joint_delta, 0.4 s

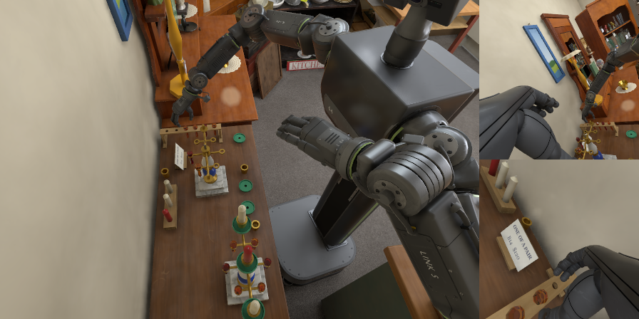R joints 65 69 -101 77 101 -18 -17, 523 -440 124, 0 0 -100, 96 27 0, 46, tips 12 10 105, 20 68 105, 6 69 105, -8 34 55, -18 33 50. L joints 57 69 -16 138 120 -63 12, 317 122 562, -2 -48 -88, -45 79 -42, 81, tips 13 10 103, 18 -89 104, 3 -90 105, -11 -90 102, -24 -88 86. Torso joints 833. Base. Camera 534 386 951, -17 -55 -81, -95 30 0

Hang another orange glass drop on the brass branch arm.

R438464534445563526431484t500508500i500491500m500491500r500500499l500500500 B500500500
